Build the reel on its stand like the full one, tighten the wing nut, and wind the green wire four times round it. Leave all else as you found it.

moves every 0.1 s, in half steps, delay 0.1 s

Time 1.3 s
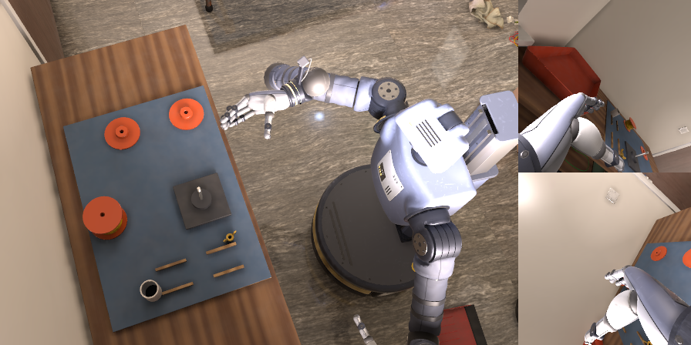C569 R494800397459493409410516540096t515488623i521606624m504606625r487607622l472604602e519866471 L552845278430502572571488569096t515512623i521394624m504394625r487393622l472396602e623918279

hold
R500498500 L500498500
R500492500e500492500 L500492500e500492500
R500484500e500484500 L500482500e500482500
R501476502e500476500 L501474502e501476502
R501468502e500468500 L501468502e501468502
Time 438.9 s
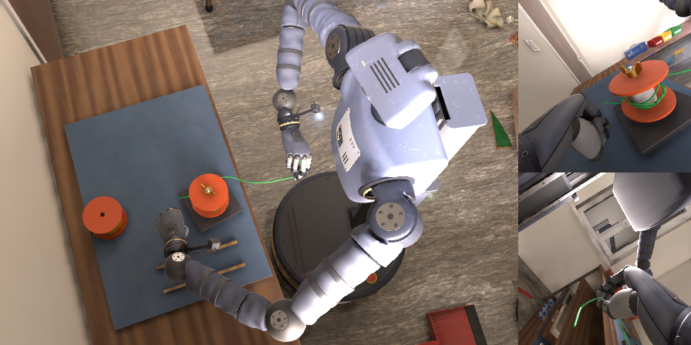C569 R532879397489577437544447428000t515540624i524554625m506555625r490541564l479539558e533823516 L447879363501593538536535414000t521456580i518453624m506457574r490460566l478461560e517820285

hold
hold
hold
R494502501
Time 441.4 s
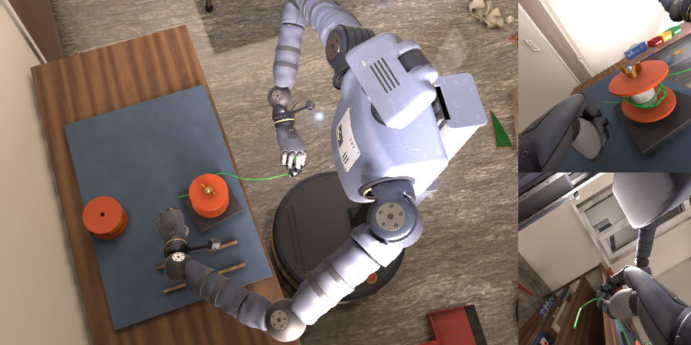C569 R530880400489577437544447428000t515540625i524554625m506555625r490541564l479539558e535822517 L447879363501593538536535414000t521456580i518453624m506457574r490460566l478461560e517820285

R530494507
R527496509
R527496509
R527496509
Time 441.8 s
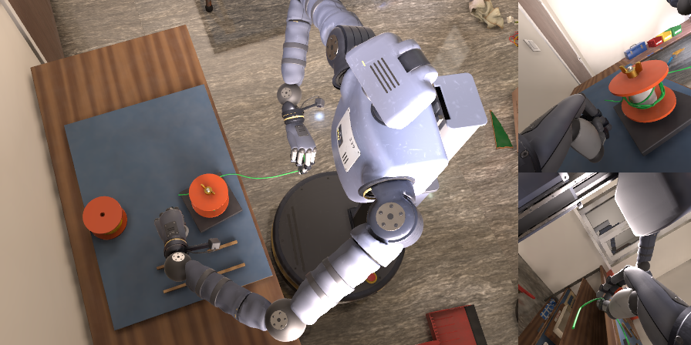C569 R536879402489577437544447428000t515540625i524554625m506555625r490541564l479539558e538820519 L447879363501593538536535414000t521456580i518453624m506457574r490460566l478461560e517820285

R525498510
R521498507
R515498504
R508498503
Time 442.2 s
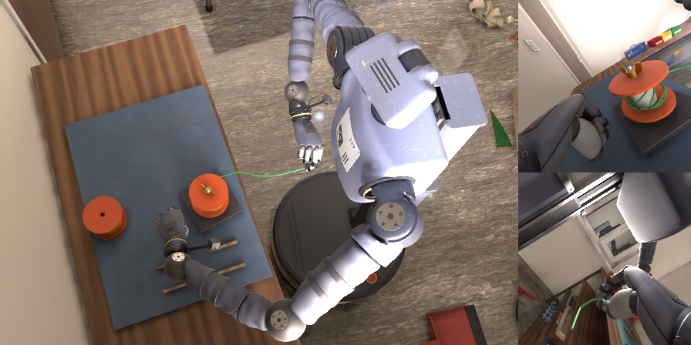C569 R541878403489577437544447428000t515540625i524554625m506555625r490541564l479539558e540818520 L447879363501593538536535414000t521456580i518453624m506457574r490460566l478461560e517820285

hold
hold
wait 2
R492502493
R481504485
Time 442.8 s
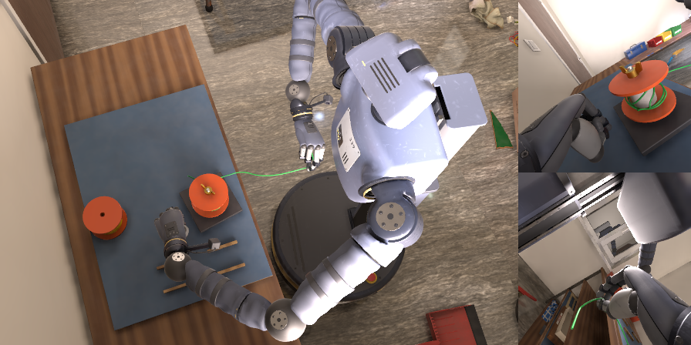C569 R541878403489577437544447428000t515540625i524554625m506555625r490541564l479539558e540818520 L447879363501593538536535414000t521456580i518453624m506457574r490460566l478461560e517819285

R471508477
R464510473
R463510469501498502500
R463510471502496504500
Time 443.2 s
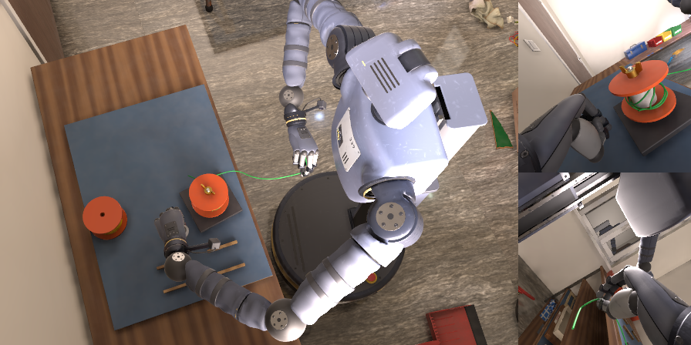C569 R534880398489577437545447428000t515540625i524554625m506555625r490541564l479539558e534824516 L447879363501593538536535414000t521456580i518453624m506457574r490460566l478461560e517819285

R464512473504494507500
R466514477504490512500
R469514478506486517500
R472516480508482521500
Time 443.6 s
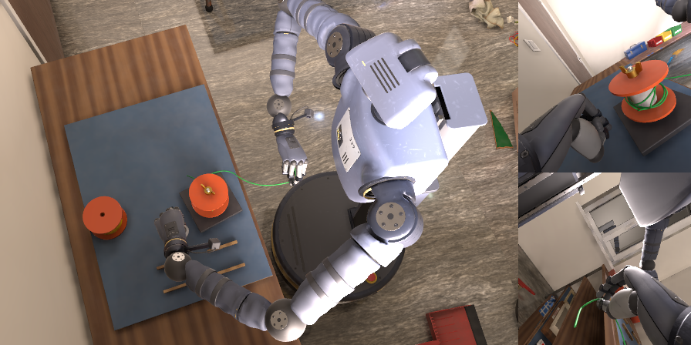C569 R526883392488577438553452430000t515540624i524554625m506555625r490541564l479539558e524827510 L447879363501593538536535414000t521456580i518453624m506457574r490460566l478461560e517819285

R473516482510480524500
R473516482510480524500
R473516482510478524500
R474518484510478524500
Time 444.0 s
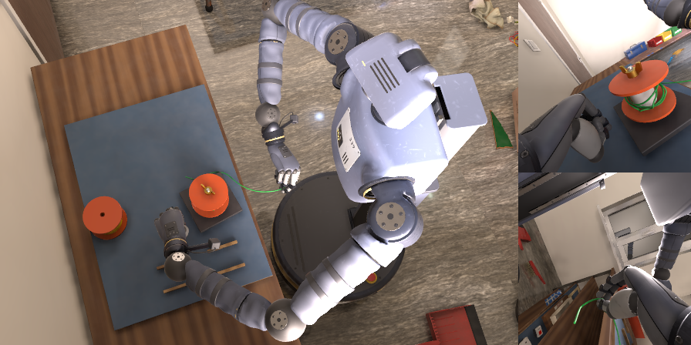C569 R520887388483579441570468437000t515540624i524554625m506555625r490541564l479539558e512826502 L447879363501593538536535414000t521456580i518453624m506457574r490460566l478461560e517819285

R480514487508482521500
R485510492505488515500
R494504496502494508500
R499500498
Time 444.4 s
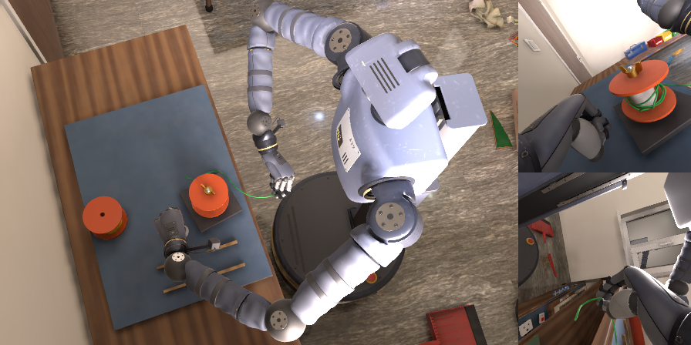C569 R515889386479580443581482444000t515540624i524554625m506555625r490541564l479539558e507825498 L447879362501593538536535414000t521456580i518453624m506457574r490460566l478461560e517819285

R500500500
hold
L500500500500502500500
L504494494500506504500
R500498500 L505488488501512511500
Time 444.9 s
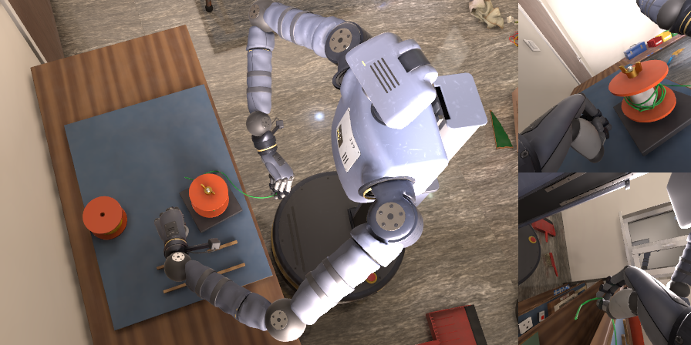C569 R515890386479579443581482445000t515540624i524554625m506555625r490541564l479539558e507825498 L447879362501593538535535413000t521456580i518453624m506457574r490460566l478461560e518819285

R502494504502498499500 L510484479504518518500
R504486509502494499500 L513480476504522522500
R506480513501490497500 L514478473503526523500
R506476517500486496500 L514478473505526524500
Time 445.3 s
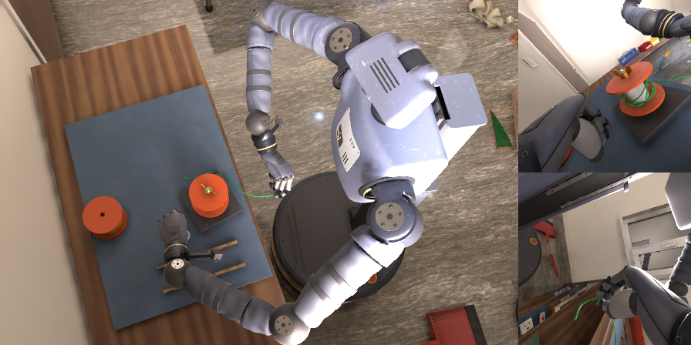C569 R516887387481580443583482447000t515540624i524554625m506555625r490541564l479539558e507824499 L449875358494591540517541410000t521456580i518453624m506457574r490460566l478461560e521820282

R503476521499486494500 L514478473505526524500
R502476521499486494500 L514480475504526522500
R501480524500486496500 L514482478504526522500
R495484527500486496500 L514484479503524523500
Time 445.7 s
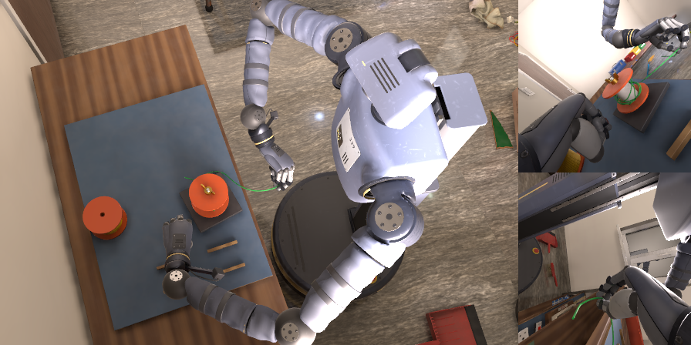C569 R517882391491580441587478456000t515540624i524554625m506554625r490541564l479539558e508821502 L452870352486588546491545411000t521456580i518453624m506457574r490460566l478461560e523821280

R491490531502486495500 L515486481503524525500
R486494534502486495500 L516490483505526524500
R482496536500488496500 L516492488504526522500
R480498537500488496500 L515496490504526522500
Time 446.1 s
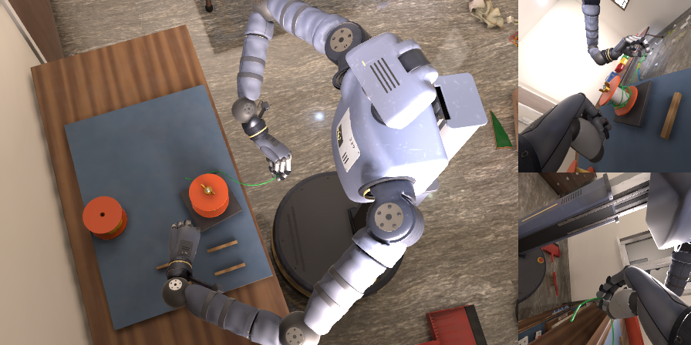C569 R515880399500581441590475465000t515540624i524554625m506554625r490541564l479539558e510819504 L455867348479583552466543417000t521456580i518453624m506457574r490460566l478461560e525821278

R481498538500486496500 L516500492504526522500
R480498537500486496500 L520502495503526523500
R477500536500488496500 L521504497503524525500
R477502534502488495500 L520506499505524524500
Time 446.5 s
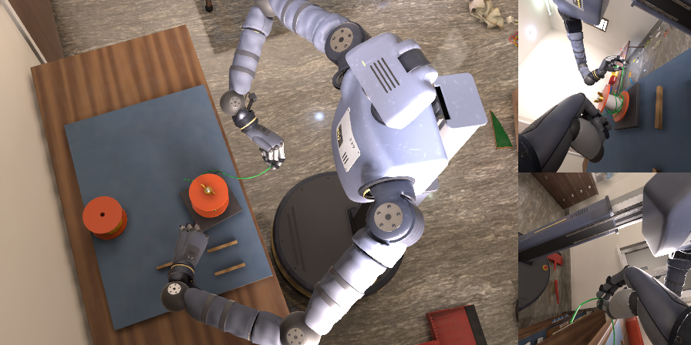C569 R511879407509580441592472475000t515540624i524554625m506554625r490541564l479539558e510817506 L459867347475577559442537427000t521456580i518453624m506457574r490460566l478461560e526822278

R476502532502486495500 L520508499504526522500
R473502531500486496500 L519508502503526523500
R469504528500488496500 L519510502503526525500
R469504527503488496500 L521510503505526524500
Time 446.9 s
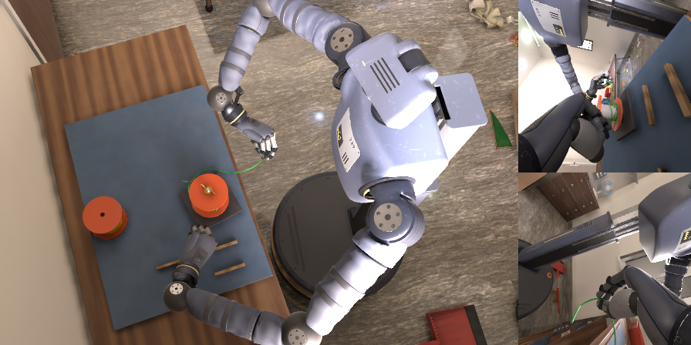C569 R506880414517580443593468484000t515540624i524554625m506554625r490541564l479539558e509817504 L463868348473570566424527441000t521456580i518453624m506457574r490460566l478461560e526823278

R468504525503488496500 L521510503504526522500
R465506524500488496500 L519508502503526523500
R465506524500488496500 L519508502503524523500
R465506524500488496500 L519510502504524522500
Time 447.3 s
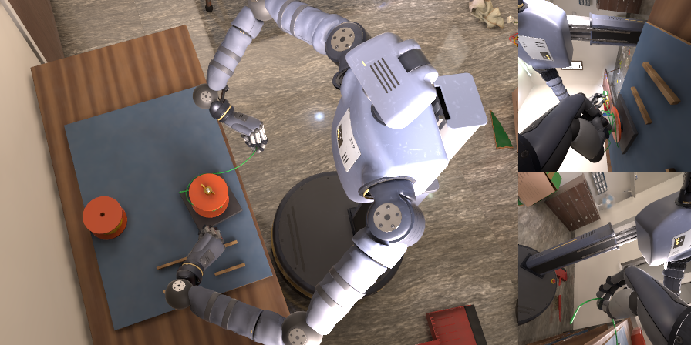C569 R499881420525579445593465492000t515540624i524554625m506554625r490541564l479539558e505818500 L467870348475563574410513459000t521456580i518453624m506457574r490460566l478461560e527824279

R465506524501488497500e479498479 L519510502505526524500
R469506522501488497500e478498478 L519510502504526522500
R474504520501490497500 L516508501503520519500
R482504513501492497500 L512504501502514513500
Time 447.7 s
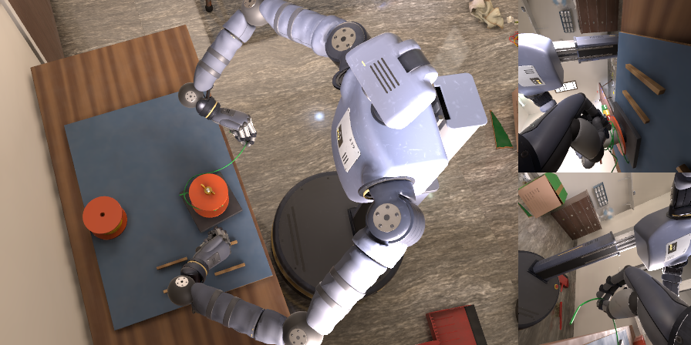C569 R492882426532579447593462501000t515540624i524554625m506554625r490541564l479539558e501818496 L471872349479556580403497476000t521456580i518453624m506457574r490460566l478461560e527825279

R490502507 L504502500501508506500
hold
hold
hold
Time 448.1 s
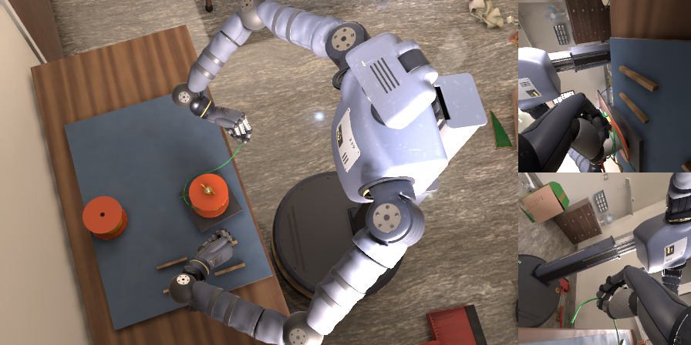C569 R490882427535578449592462503000t515540624i524554625m506555625r490541564l479539558e500818495 L472872349481554582402493481000t521456580i518453624m506457574r490460566l478461560e527825279

L495502507501502502500
L489504514503506505500
L481508525502510508500
L477510529503514510500
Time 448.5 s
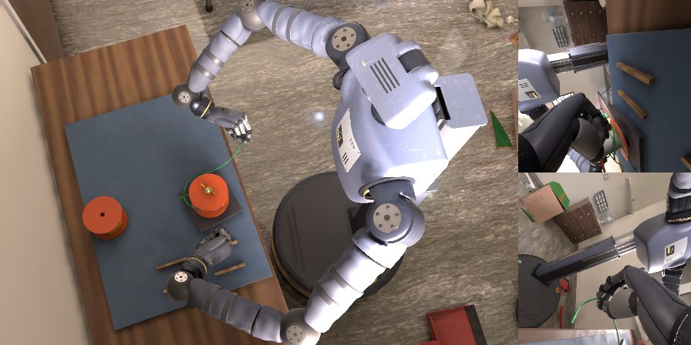C569 R490882427534579449592462503000t515540624i524554625m506555625r490541564l479539558e500818495 L470873352482553583402490486000t521456580i518453624m506457574r490460566l478461560e524826282

L478512531504514507500
L481510529503510505500
L486508527500506504500
L493506526
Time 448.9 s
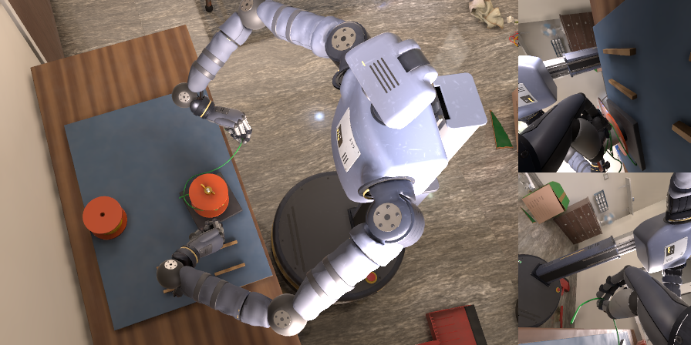C569 R490882427534579449592462503000t515540624i524554625m506555625r490541564l479539558e500818495 L466875359487550585401486494000t521456580i518453624m506457574r490460566l478461560e518827290

L497506526501500502500
L498506523
L498506519
L498504514
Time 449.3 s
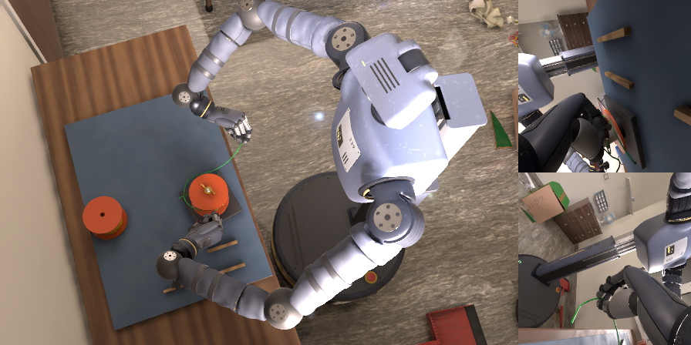C569 R490882427534579449592462503000t515540624i524554625m506555625r490541564l479539558e500818495 L465877364487550586401485494000t521456580i518453624m506457574r490460566l478461560e517828293

hold
hold
hold
L502498504
L502500508
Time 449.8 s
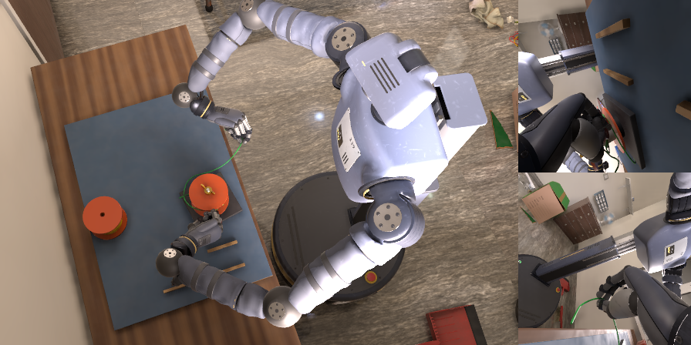C569 R490882427534579449592462503000t515540624i524554625m506555625r490541564l479539558e500818495 L465877365487550586401485494000t521456580i518453624m506457574r490460566l478461560e516829294

L503500510
L503502510
L501504511
L501504511
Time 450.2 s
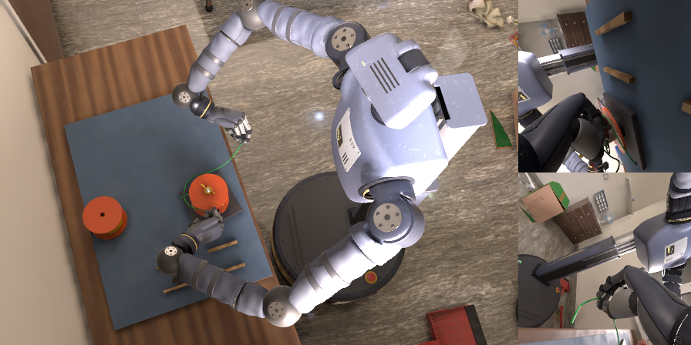C569 R490882427534579449592462503000t515540624i524554625m506555625r490541564l479539558e500818495 L466877367487550586401485494000t521456580i518453624m506457574r490460566l478461560e516829295

R501500502 L501504506
L503504505
Lr500499501
Ll501500501
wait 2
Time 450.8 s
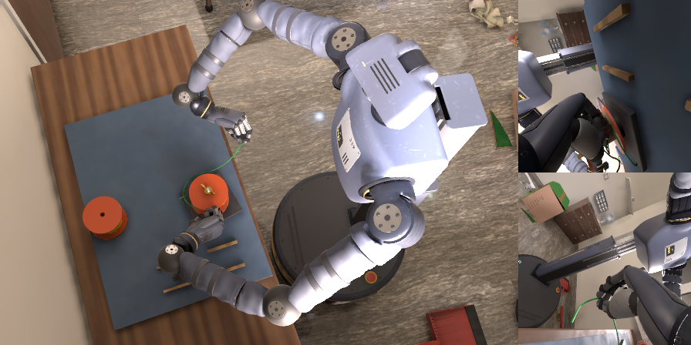C569 R490882427534579449592462503000t515540624i524554625m506555625r490541564l479539558e500818495 L466878368487549586401485493000t521456580i518454624m506457574r490459566l477461559e516829295

R511500499501506497500
R525498497501514497500 Ll501500502
R539496494501522497500
R550496493502528495500 Lr500501500
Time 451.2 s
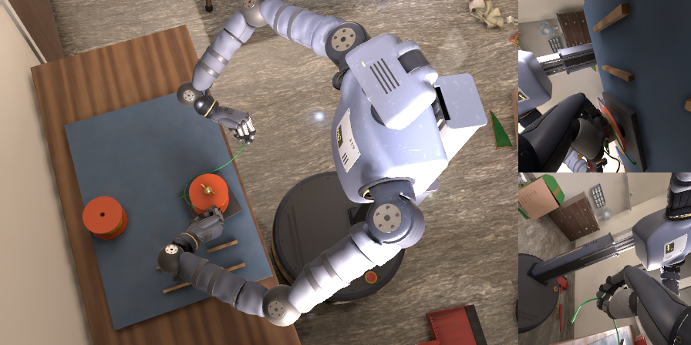C569 R495882426530579446592460494000t515540624i524554625m506555625r490541564l479539558e504817500 L466878368487549586401485494000t521456580i518453624m506457574r490459567l478462559e516829295

R554496491501532493500
R555496490501532493500
R555494489500532496500
R552494488500530496500 Ll501499502
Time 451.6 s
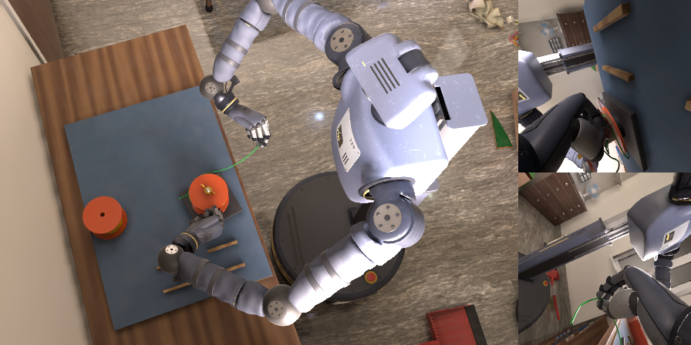C569 R506881423520578441585457472000t515540624i524554625m506555625r490541564l479539558e515815510 L466878368487549586401485494000t521456580i518453624m506457574r490460567l478462559e516829295

R550496484499530494500 Lr500500499
R549496478499532494500
R548496474499532494500
R544496472499530494500
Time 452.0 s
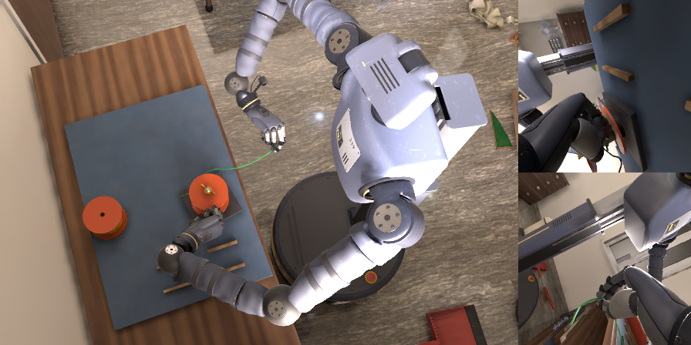C569 R517880418509578437574453452000t515540624i524554625m506555625r490541564l479539558e524813516 L466878368487549586401485493000t521456580i518453624m506457574r490460566l478461560e516829295

R542498468499530494500
R540498464499530494500
R538496463497528495500
R536498464498528496500
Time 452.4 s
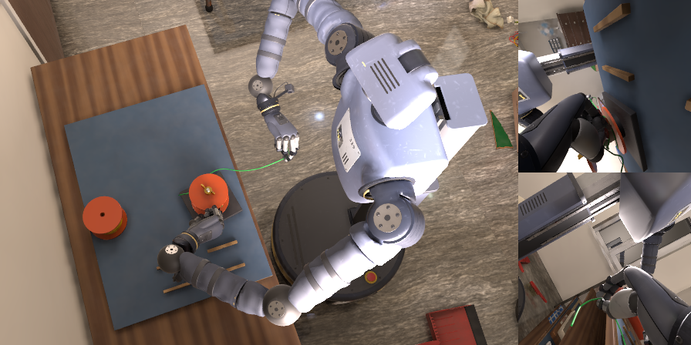C569 R526880410498577436560449437000t515540624i524554625m506555625r490541564l479539558e529813518 L466878368487549586401485493000t521456580i518453624m506457574r490460566l478461560e516829295

R532498462498526496500
R527498460498524496500 Ll500499502
R523498460501522497500 Lr500499499
R521498461499520498500
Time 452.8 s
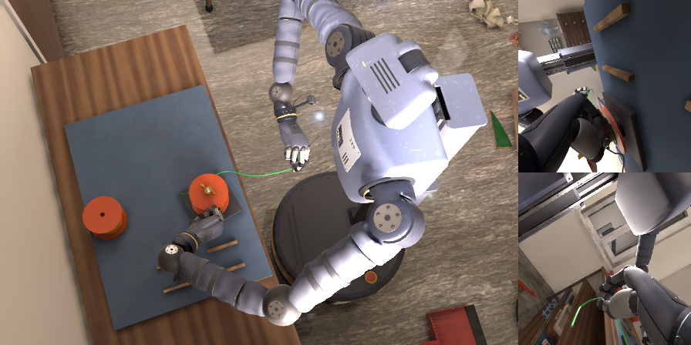C569 R531880401488577438545448427000t515540624i524554625m506555625r490541564l479539558e531818517 L466878368487549586401485493000t521456580i518453624m506457574r490460566l478461560e516829295

R517500458499518498500
R516500456499518498500
R514498457499516498500
R513498458497516499500 Lr500501501
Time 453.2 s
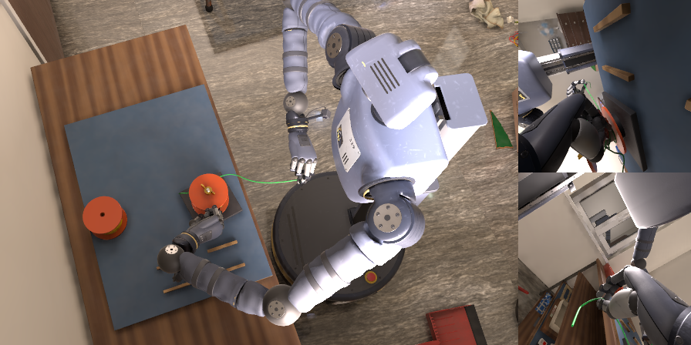C569 R535879391481577439535447422000t515540624i524554625m506555625r490541564l479539558e531826513 L466878368487549586401485493000t521456580i518453624m506457574r490459565l478461560e516829295

R510500466498514501500 Ll501500501
R509500478500510500500
R504498489
hold
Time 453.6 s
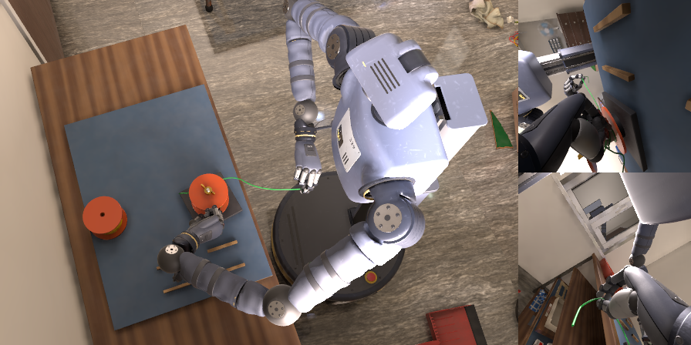C569 R536879386477577440529447420000t515540624i524554625m506555625r490541564l479539558e532833510 L466878368487549586401485493000t521456580i518453624m506457574r490460566l478461560e516829295

hold
Ll502500502
hold
Ll501500502
hold
R499502503
Lr500500499
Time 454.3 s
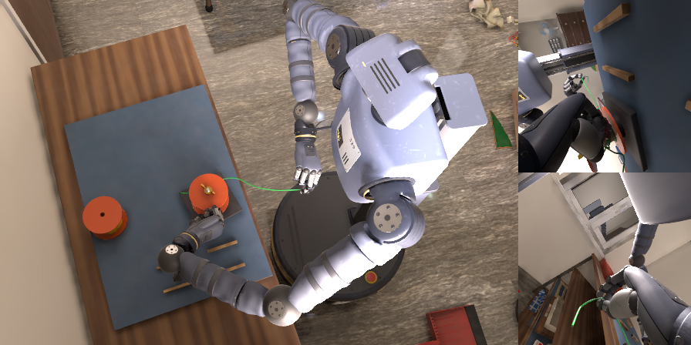C569 R536879386477577440529447420000t515540624i524554625m506555625r490541564l479539558e532832510 L466878368487549586401485493000t521456580i518453624m506457574r490460566l478461560e516829295

Ll501499501
Lr500499499
hold
L499504503500502500500
L499504503502508504500
L498504501504514509500
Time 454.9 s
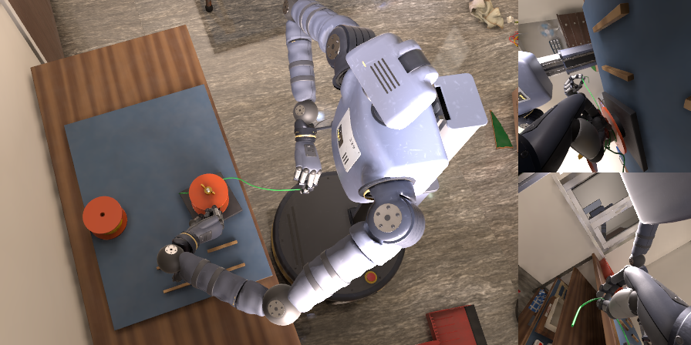C569 R536880386477577440529447420000t515540624i524554625m506555625r490541564l479539558e532832510 L466878368489548587401484496000t521456580i518453624m506457574r490459566l478461560e516829296

L497504499508520512500l502500501
L498504496510524515500r500501501
L498502496510526515500
L497500499511522513500l500500499
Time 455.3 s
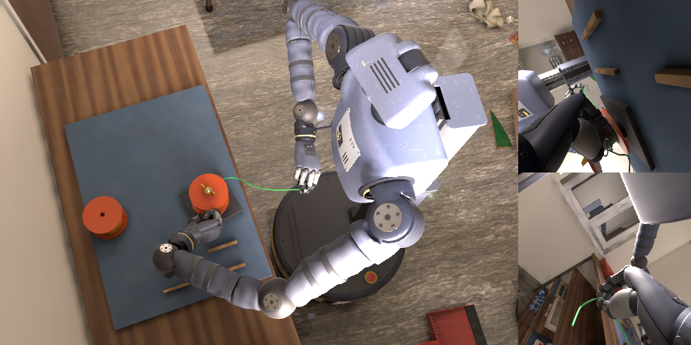C569 R536880386477577440529447420000t515540624i524554625m506555625r490541564l479539558e532833510 L466878367499541591404474511000t521456580i518453624m506457574r490460566l480461561e513829300

L497498499507516510500l499500499
L499500498504510507500l498500499
L500500500
L500502504500502500500
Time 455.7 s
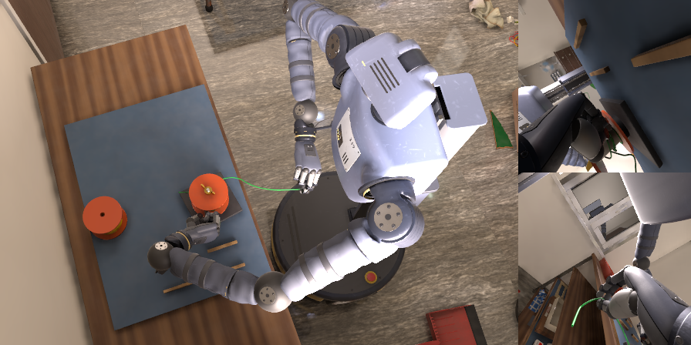C569 R536880386477577440529447420000t515540624i524554625m506555625r490541564l479539558e532832510 L466878367505538593407468518000t521456580i518453624m506457574r490460567l478461560e511828302

L500502504
R500500500 L500502504
L502502504
L502502504
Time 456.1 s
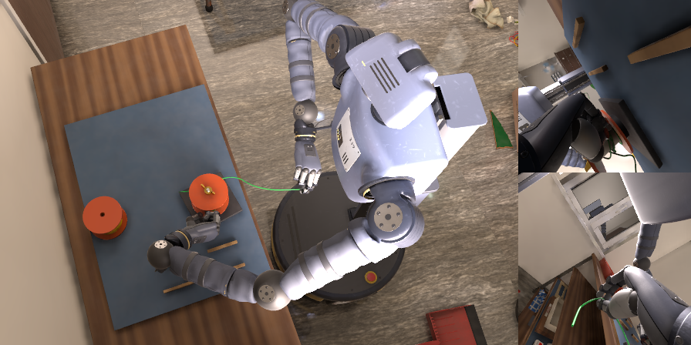C569 R536880386477577440529447420000t515540624i524554625m506555625r490541564l479539558e532833510 L466878368506538592407469518000t521456580i518453624m506457574r490460567l478461560e511828303

hold
Li499498501
hold
hold
hold
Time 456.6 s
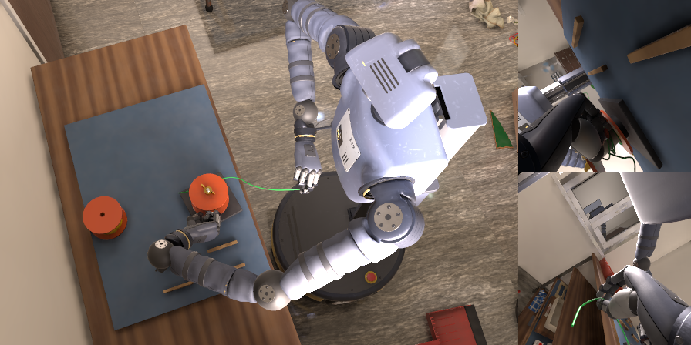C569 R536880386477577440529447420000t515540624i524554625m506555625r490541564l479539558e532833510 L466878368505538592407469518000t521456580i517453624m506457574r490460567l478461560e511828304

hold
L502500504i499499500
L503502505i499498501
Li499500500
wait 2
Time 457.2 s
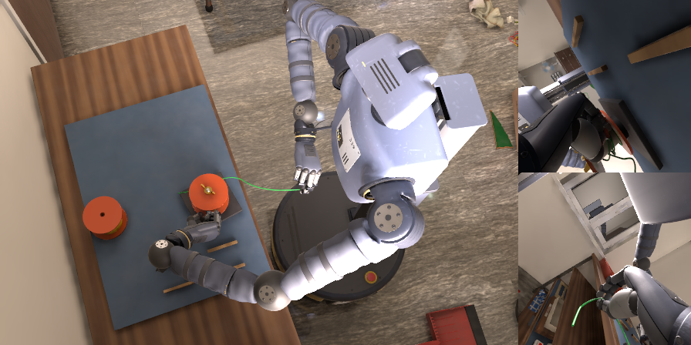C569 R536880386477577440529447420000t515540624i524554625m506555625r490541564l479539558e532833510 L466878369505538592407469518000t521456580i517454624m506457574r490460567l478461560e511829303

R500500491500502500500 L500500504i499497501
R502500481500506500500 Li499496501
R503500470500510500500
R503498461500512500500 Li499496501
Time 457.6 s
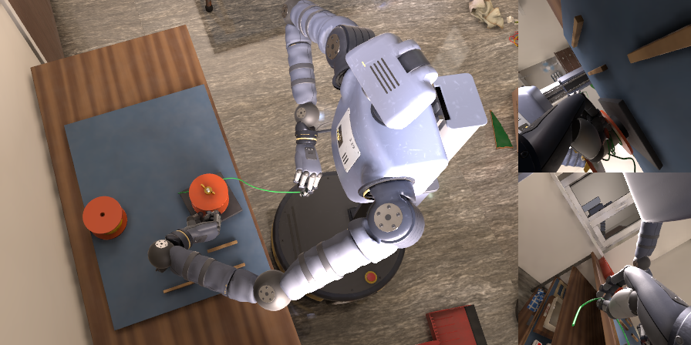C569 R536880382474577441525447419000t515540624i524554625m506555625r490541564l479539558e532837507 L466878369505538592407469518000t521456580i517454624m506457574r490460567l478461560e511829304

R503498456500512500500
R503500456500512500500
R499500458500512500500 Li499495502
R497500459500512500500 Li499494502
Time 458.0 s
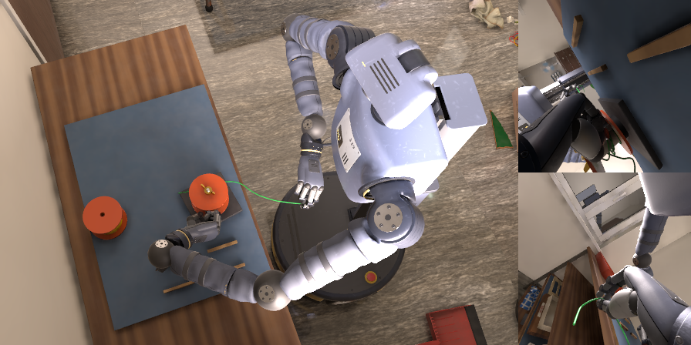C569 R536880372469577444518447417000t515540624i524554625m506555625r490541564l479539558e531846498 L466878369505538592407469518000t521456580i517454624m506457574r490460567l478461560e511829304

R497500457500512500500
R497498457500512500500
R495498458500512500500 Li499494502
R493500459498512501500
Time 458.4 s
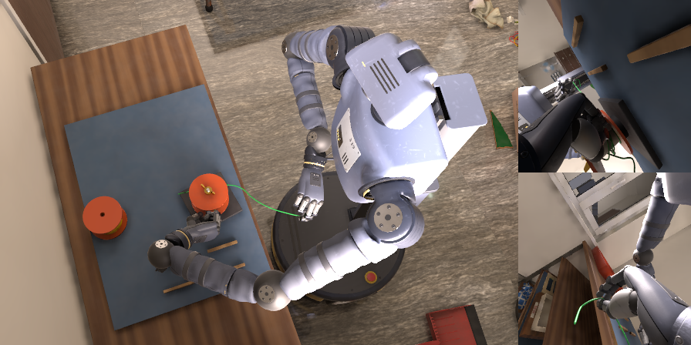C569 R535880363464577447510447416000t515540624i524554625m506555625r490541564l479539558e533855487 L466878369505538592407469518000t521456580i517453624m506457574r490460567l478461560e511829304

R491500460498512501500
R489500461500512500500
R491498469500510500500
R496498478500506500500 Li498494502
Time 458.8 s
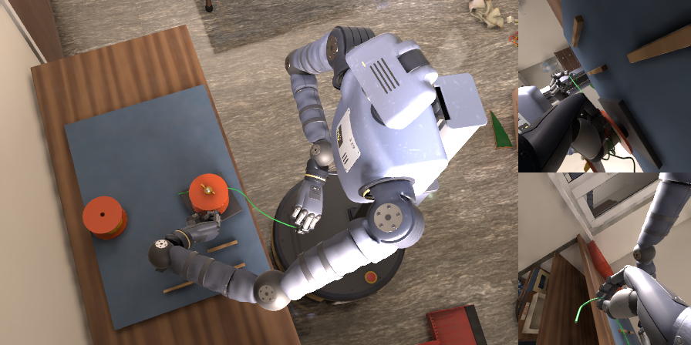C569 R532880354459577450503447415000t515540624i524554625m506555625r490541564l479539558e535861478 L466878368505538592407469518000t521456580i517453624m506457574r490460567l478461560e511828304

R497500490500504500500
R499500498
hold
hold
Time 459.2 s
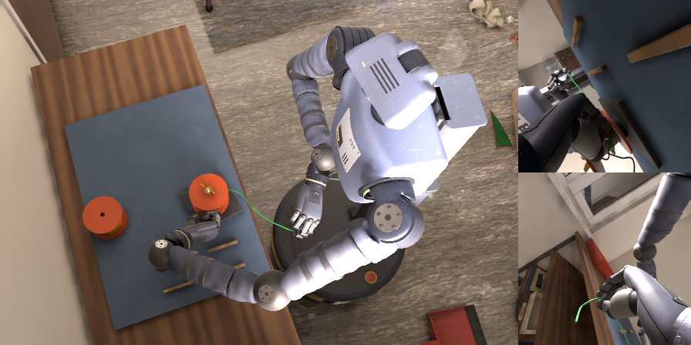C569 R532880353459577451501447415000t515540624i524554625m506555625r490541564l479539558e536862476 L466878369505538592407469518000t521456580i517452624m506457574r490460567l478461560e511828304

hold
R497500495500502500500
R493500486500504500500
R488498477500506500500
R484498472500508500500
